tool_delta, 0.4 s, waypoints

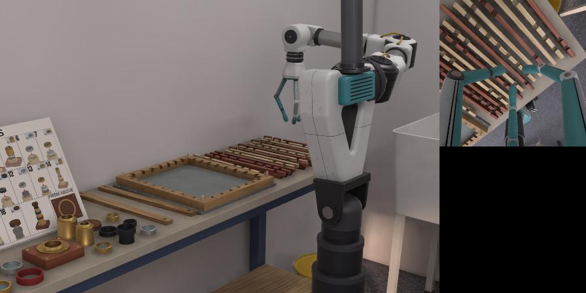R 258 543 2369, 0 100 0, 90 0 -44, 36, tips 0 -22 200, 22 13 200, -21 13 200. Base. Camera 689, 0 26 97, 100 0 0

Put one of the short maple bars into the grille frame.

R505483543500500433476t500508498i490494498m510494498 B500500500
